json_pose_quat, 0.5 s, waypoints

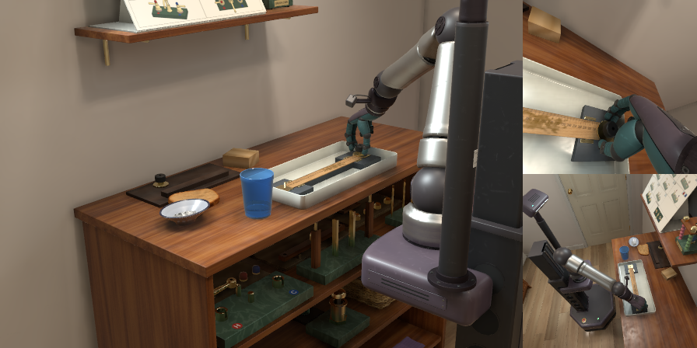R 490 -323 48, -2 -1 -100, 94 -35 -1, 38, tips 14 20 124, 24 73 125, 6 73 125, -10 40 66, -22 39 60. Base. Camera -574 1205 642, 65 -68 -34, -73 -68 -3
{"arm": {"position": [0.490, -0.323, 0.048], "rotation": [0.002, -0.821, -0.570, 0.008], "gripper": 0.038, "thumb": [0.014, 0.020, 0.124], "index": [0.024, 0.073, 0.125], "middle": [0.006, 0.073, 0.125], "ring": [-0.010, 0.040, 0.066], "little": [-0.022, 0.039, 0.060]}, "base": [0.000, 0.000, 0.000]}

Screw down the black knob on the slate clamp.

{"arm": {"position": [0.488, -0.326, 0.050], "rotation": [0.000, -0.420, -0.908, 0.001], "gripper": 0.039, "thumb": [0.015, 0.020, 0.124], "little": [-0.021, 0.039, 0.059]}}
